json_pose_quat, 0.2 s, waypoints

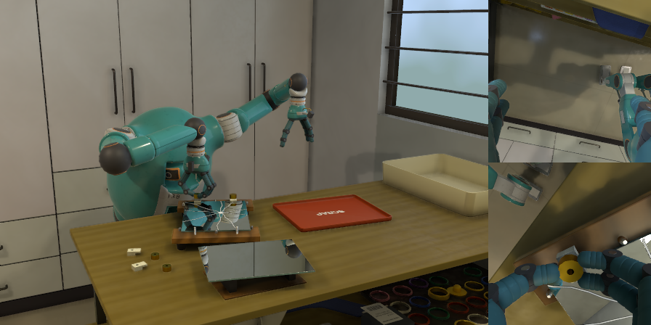R 356 -82 65, 0 1 -100, 85 52 1, 15, tips 0 -17 129, 12 15 130, -12 15 130. L 270 450 171, -1 0 -100, 0 -100 0, 126, tips 0 75 145, 12 -74 147, -12 -74 147. Base. Camera 1816 -1011 640, -76 59 -26, 61 79 0
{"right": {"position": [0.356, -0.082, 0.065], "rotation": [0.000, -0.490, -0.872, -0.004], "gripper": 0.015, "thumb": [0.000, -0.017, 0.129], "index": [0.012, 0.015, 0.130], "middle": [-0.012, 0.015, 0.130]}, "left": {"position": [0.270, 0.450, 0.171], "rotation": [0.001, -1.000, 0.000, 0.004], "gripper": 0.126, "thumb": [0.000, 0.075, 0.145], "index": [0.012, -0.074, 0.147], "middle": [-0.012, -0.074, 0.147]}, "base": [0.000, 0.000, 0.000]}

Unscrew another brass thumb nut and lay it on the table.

{"right": {"position": [0.356, -0.081, 0.064], "rotation": [0.002, -0.267, -0.964, -0.003], "gripper": 0.001, "thumb": [0.000, -0.009, 0.124], "index": [0.012, 0.006, 0.126], "middle": [-0.012, 0.007, 0.126]}, "left": {"rotation": [0.000, -1.000, 0.000, 0.000]}}
